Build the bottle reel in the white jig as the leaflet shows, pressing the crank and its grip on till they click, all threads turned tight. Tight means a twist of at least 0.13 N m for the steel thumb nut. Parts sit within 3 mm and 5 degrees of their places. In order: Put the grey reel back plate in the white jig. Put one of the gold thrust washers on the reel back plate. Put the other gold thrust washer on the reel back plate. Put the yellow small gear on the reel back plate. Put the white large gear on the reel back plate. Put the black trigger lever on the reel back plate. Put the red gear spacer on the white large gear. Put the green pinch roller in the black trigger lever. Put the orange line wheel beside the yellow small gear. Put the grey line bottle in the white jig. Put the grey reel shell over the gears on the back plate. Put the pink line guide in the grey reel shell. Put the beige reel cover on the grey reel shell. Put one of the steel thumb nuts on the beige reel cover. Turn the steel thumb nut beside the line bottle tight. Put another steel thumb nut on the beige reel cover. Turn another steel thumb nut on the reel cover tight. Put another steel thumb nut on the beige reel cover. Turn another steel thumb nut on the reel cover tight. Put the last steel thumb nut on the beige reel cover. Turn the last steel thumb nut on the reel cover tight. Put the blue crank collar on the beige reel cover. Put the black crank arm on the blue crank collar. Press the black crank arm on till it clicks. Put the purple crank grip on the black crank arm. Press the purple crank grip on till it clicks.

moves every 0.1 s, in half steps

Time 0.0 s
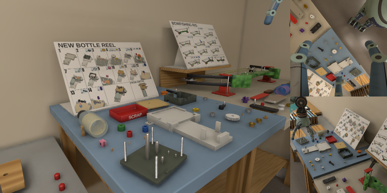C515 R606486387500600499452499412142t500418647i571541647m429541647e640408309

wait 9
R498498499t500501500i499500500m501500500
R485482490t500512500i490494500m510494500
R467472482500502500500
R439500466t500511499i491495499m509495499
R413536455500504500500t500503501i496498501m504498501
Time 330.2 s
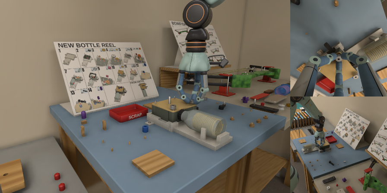C515 R539544394500600500442500418013t500486646i514507646m488508646e590416368

R500500500500610500500
R500500500499610502500
R500500500499610502500
R500500500500612500500i495499498m503495498
R500500500498610499500
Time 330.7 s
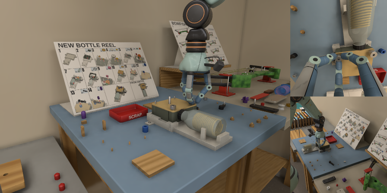C515 R539544394500600500400500500013t500485646i514507646m488508646e590416368

R500500500499608502500
R500500500499610502500
R500498500500612500500
R500500500500610500500
R500500500500608500500
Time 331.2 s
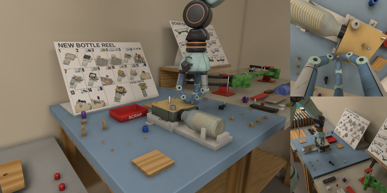C515 R539544394500600500458500591013t500485646i513508646m487507646e590416368

R500500500499610502500
R500500500499612502500
R500498500500610500500
R497500501500610500500
R499500502500610500500
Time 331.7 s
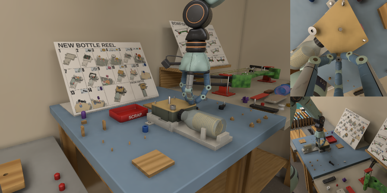C515 R539544394500600500558500581013t500486646i514506646m487508646e590416368

R500500500500610500500
R500500500499610502500
R500500500499610502500
R502500501500608500500
R500500500500602500500i494501498
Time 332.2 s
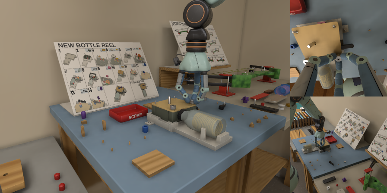C515 R539544394500600500600500492013t500485647i513507646m488508646e590416368

R500500500500564500500
R500500500500522500500t500503499i496501499m501496499
hold
Rt500504498i496500498
Rt500503499i496500499m502498499
Rt500501500i499500500m501500500
R502500501500492500500t500499500i501500500m499501500
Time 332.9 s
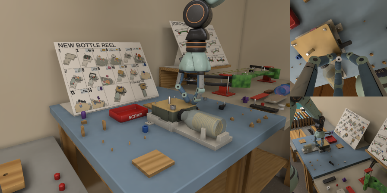C515 R539544394500600500596500474014t500485647i514508646m487506646e590416368

R502500501500456500500t500497500i502501500m498502500
R500500500500418500500
R500500500501402498500t500499500m499501500
R500502500501400498500
R501502498498398499500m500501500
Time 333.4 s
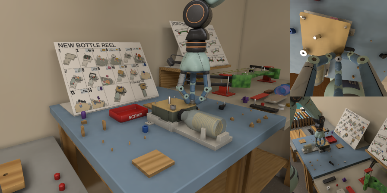C515 R539544394501600500590499543019t500482647i516509646m485508646e590416368

R503500499498398499500
R502500501500396500500
R500500500500396500500m499501500
R500500500500398500500
R500500500500404500500
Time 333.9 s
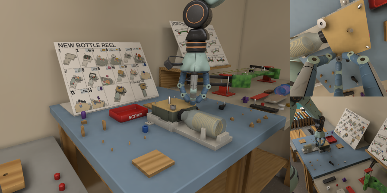C515 R540544394501600500524500597019t500483647i516509646m485509646e590416368

R500500500500442500500
R500500500500480500500
hold
hold
R498500499t500506500i496498500m504498500
R497500501
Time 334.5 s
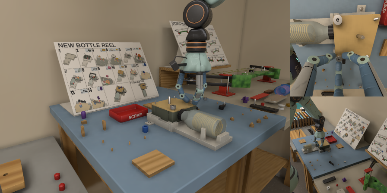C515 R540544394501600500489500599019t500484647i515509647m485509647e590416368

Rt500506500i496498500m504498500
Rt500502499i499499499m501499499
Rt500508496i491495495m509495495
R500502500500502500500t500514492i483490490m517490490
R500502500500518500500t500519489i478487486m521488486
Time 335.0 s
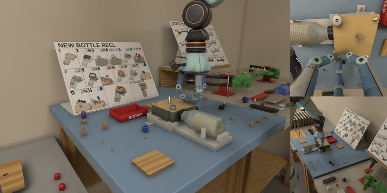C515 R539544394501600500489500599012t500487647i513508646m487507646e590416368

R500500500500534500500t500518490
R500500500500542500500i480488487
R500500500500544500500
R499500502500544500500m518487488
R499500502500544500500
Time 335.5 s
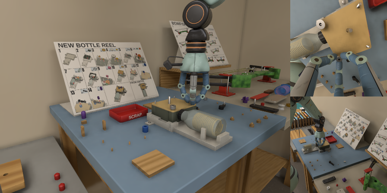C515 R540544393501600499531500595011t500488646i514505646m490508645e590416368

R499500502500544500500i477491486m516487488
R499500502500544500500
R499500502500544500500
R499500502500544500500
R499500502500544500500i476492486m515487489
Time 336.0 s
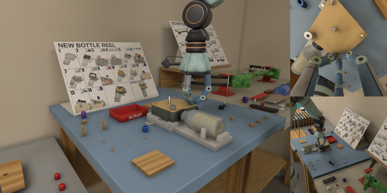C515 R539544393501600499567500574011t500488646i514505646m490507645e590416368

R499500502500540500500
R499500502501524498500
hold
R501500503500502500500i476493486
hold
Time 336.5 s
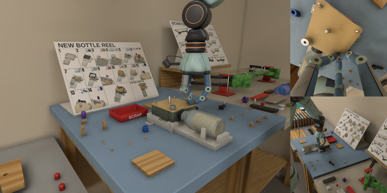C515 R539544393501600499577500563011t500488646i514505646m489506645e590416368

hold
R501500503500516500500
R501500503500530500500t501517490i475494486m515488490
R501500503500522500500
hold
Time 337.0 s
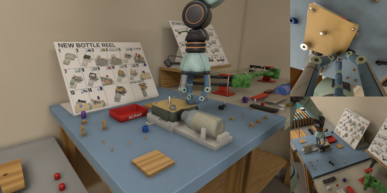C515 R539544393501600499586500552011t500488646i514506646m489506645e590416368

hold
R501500503500518500500
R501500503500532500500
R501500503501522498500
R503500502501508498500t501517490i474495485m515486489
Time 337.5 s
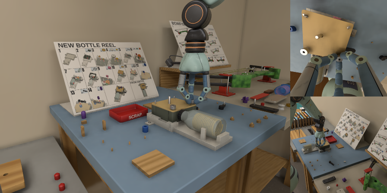C515 R539544393501600499592499538011t500488646i514505646m489508646e590416368

R503500502
Rt501517490
R503500502500502500500t501517491i474496486
R503500502500516500500t501517491m515485489
R502500501500528500500t501517491
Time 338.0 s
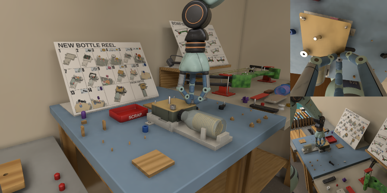C515 R539544394501600499595499530011t500488646i513505646m488508646e590416368

R502500501500522500500t501517490
Rt501516490i475498486m516483487
Rt501516490
Rt501516491i476499487
Rt501512494i483495490m513486491
R503500499500498500500t500504498i493500497m505495497
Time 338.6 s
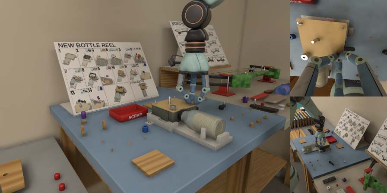C515 R539544394501600499597499524011t500488646i512504645m487509646e590416368

R503500499500494500500t500499500i501501500m499500500
R503500499t500497500i502502500m497502500
Rt500496499i504503500m495502500
Rt500488499i509508500m490505500
Rt500487500i509509501m493503501
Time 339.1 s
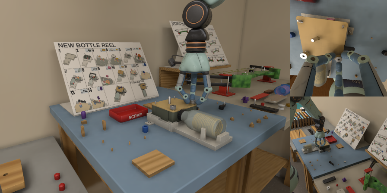C515 R539544394501600499597499526027t500479646i519509646m481512646e590416368

Rt500492501i505506501
Rt500498501m499500500
Rt500504500i496498500m505497499
Rt500505500m505497500
R500500500500492500500t500505500i496497500m504497500
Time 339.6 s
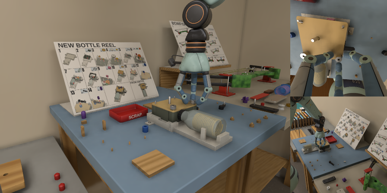C515 R539544394501600499596499527028t500478646i519511646m482511647e590416368

R500500500500458500500t500504500i496498500m503498500
R500500500500422500500t500502499i498499499m503498499
R500500500500406500500t500507498i491495496m510494496
R500498500500402500500t500503499i496498498m504498498
R500498500500404500500t500508497i490494495m510494495
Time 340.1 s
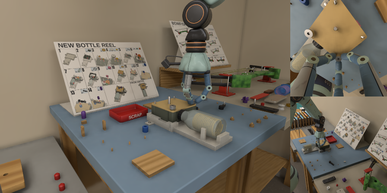C515 R539544394501600500558500581015t500484645i514508645m488507645e590416368

R500500500502410501500t500511495i485491492m515491491
R500500500500444500500m514492492
R500498500500480500500t500508496i491492494m510496494
Rt500506497i493491495m509498496
Rt500505497i495492496m508500496
Rt500507497i493491495m510499496
R500500500t500513493i485487489m518494490
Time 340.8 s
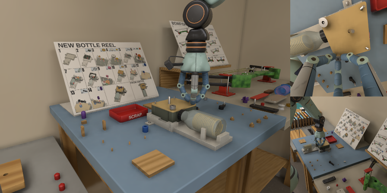C515 R539544394500600500519500598012t500485645i512508644m488505644e590416368

Rt500517491i481485486m521492486
Ri481484485m522492486
R498500499t500517490i480484484
hold
R500500500500502500500t500516491
R500500500500516500500i480483484
R498500499500530500500
R498500499500534500500
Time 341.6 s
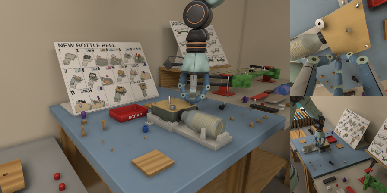C515 R539544394501600500530500595011t500486644i513507644m490506644e590416368

R500500500500536500500
R500500500500538500500i477487484
R499500502500536500500
R499498502500536500500i475491484m519488486
R500498500500536500500
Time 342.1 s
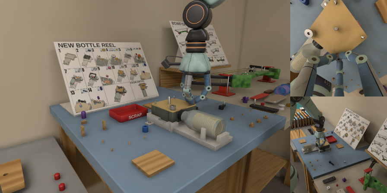C515 R539544394501600500561500579011t500486644i514502644m492509644e590416368

R500500500500536500500t500510495i481497490m511490492
R500500500500534500500t500509495i481499491m509489493
R500498500500520500500i481500491m509487493
R500500500500506500500t500511494i478500489m511485490
Rt500514493i475498487m514483488
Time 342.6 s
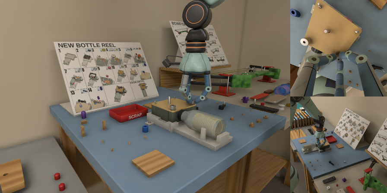C515 R539544394501600500577499564011t500486644i514502644m491510644e590416368

Rt500515491i473497484m516481485
R502498501500504500500i473497484m516480485
R502498501500518500500i473498484
R500500500500530500500i472499484m515480485
R500500500500522500500
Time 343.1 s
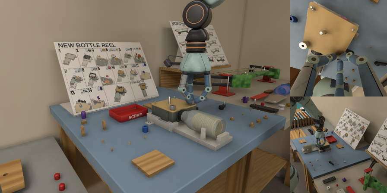C515 R540544394501600500585499552011t500485644i510508644m492509644e590416368

Rt501516491i475494484m514479486
Rt501517491i478491485
hold
R500500500500504500500
R500500500500518500500
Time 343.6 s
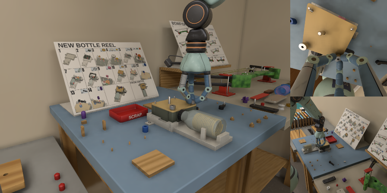C515 R540544394501600500586499551010t500485644i510508644m491508644e590416368

R498500499500530500500t501517490i478490485m513479486
R497500501500524500500
hold
hold
R499500502500516500500
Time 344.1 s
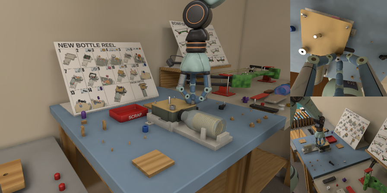C515 R540544394501600500593499536010t500485644i510508644m491508644e590416368

R499500502500530500500t501517490i479490485m513477486
R497500501502524501500
hold
hold
R497500501500498500500t501514493i483493490m512485490
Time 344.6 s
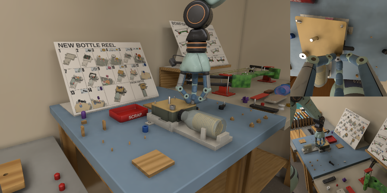C515 R540544393500600500597500524010t500485644i510507644m491508644e590416368

R497498501500496500500t500505498i494498497m504494497
R497500501500496500500t500499500i501500500m499500500
Rt500497500i502501500m497501500
Rt500495500i504502500m495501500
Rt500492501i508504501m490502501
